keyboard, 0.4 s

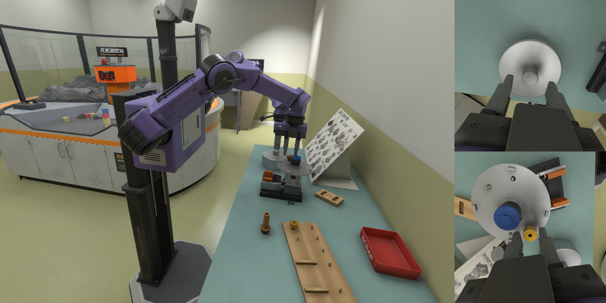R 262 347 809, 0 100 0, -94 0 34, 30. L 256 392 1011, 0 100 0, -24 0 -97, 57. Base. Camera 507, 1 40 92, 100 -2 0

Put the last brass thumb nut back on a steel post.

R> a10 r31 s65 q20 z4
